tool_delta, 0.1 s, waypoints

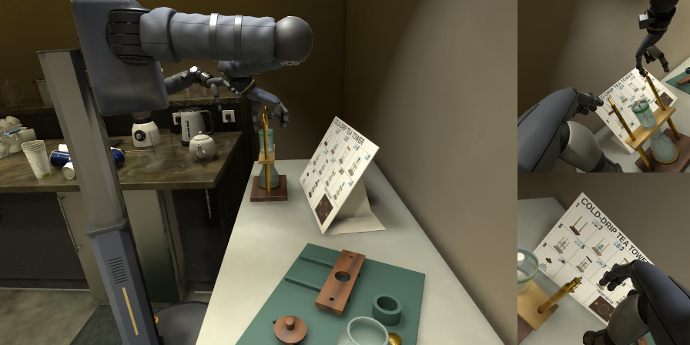R 20 239 995, 5 100 -2, 98 -4 17, 69, tips 15 5 124, 24 88 125, 6 89 126, -10 40 66, -22 39 60. L -139 192 1297, 39 83 -40, -74 54 39, 96, tips 15 12 123, 21 -106 124, 4 -106 125, -13 -107 122, -28 -104 102. Camera 1383, -3 37 93, 100 7 0

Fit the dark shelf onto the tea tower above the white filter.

R414517552501500516499t500500500i500499500m500499500r500500500l500500500 L500500500
